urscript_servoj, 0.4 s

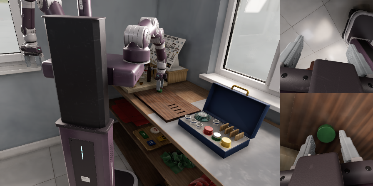R joints 8 78 22 42 0 38 95, 555 -258 55, 0 0 -100, -98 22 0, 54. L joints 67 32 15 111 0 22 -67, 204 518 257, 0 0 -100, 0 -100 0, 94. Torso joints 837. Base. Camera -825 -400 645, 89 19 -42, 22 -97 3
servoj([0.1400, 1.3660, 0.3805, 0.7316, -0.0024, 0.6649, 1.6567]) # right
rq_move(109) # right
servoj([1.1613, 0.5510, 0.2668, 1.9340, 0.0005, 0.3907, -1.1618]) # left
rq_move(0) # left
set_torso([0.837])
set_base([0.000, 0.000, 0.0000])

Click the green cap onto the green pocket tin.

servoj([0.1414, 1.4481, 0.3512, 0.6757, -0.0025, 0.6646, 1.6555]) # right
set_base([0.000, 0.000, -0.0001])
